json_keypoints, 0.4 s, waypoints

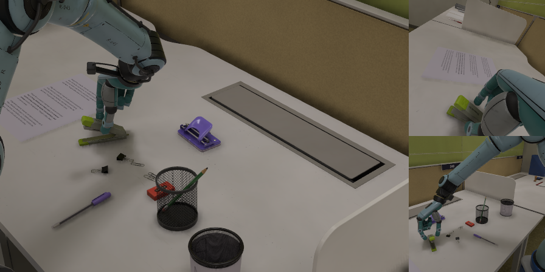R 328 597 803, -24 -11 -97, -40 92 0, 22, tips 18 28 148, 18 84 149, 7 51 88, -12 48 78, -26 46 70. Camera 678 -700 1609, -7 84 -54, 100 9 0
{"arm": {"points": [356.4, 610.1, 919.2, 336.5, 578.3, 803.3, 319.8, 616.3, 803.2], "thumb": [18.0, 28.2, 147.7], "index": [18.3, 83.7, 149.4], "middle": [7.1, 51.2, 88.4], "ring": [-11.6, 47.8, 78.5], "little": [-25.7, 46.1, 70.5]}}

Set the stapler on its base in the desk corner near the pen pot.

{"arm": {"points": [356.5, 609.9, 913.1, 336.6, 578.8, 797.2, 320.3, 616.3, 797.1], "thumb": [18.0, 29.2, 147.7], "index": [18.3, 81.7, 149.4], "middle": [7.0, 51.5, 88.8], "ring": [-11.7, 48.4, 77.9], "little": [-25.4, 46.0, 70.5]}}
